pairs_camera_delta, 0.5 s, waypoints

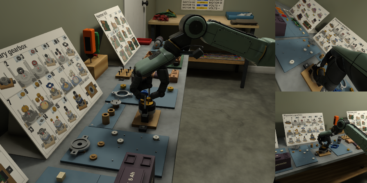R 32 25 815, -6 92 40, -98 1 -17, 2, tips 22 41 128, 24 70 130, 8 54 76, -13 52 68. Camera 437, 0 -91 -42

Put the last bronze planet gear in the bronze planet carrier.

position x=+0 y=+4 z=+1 rotation rx=+0.1 ry=+0.0 rz=+0.1 grip=-2 thumb thumb_x=+0 thumb_y=+5 thumb_z=-2 index index_x=+1 index_y=-4 index_z=-2 middle middle_x=+0 middle_y=-1 middle_z=+1 ring ring_x=+0 ring_y=+0 ring_z=+0
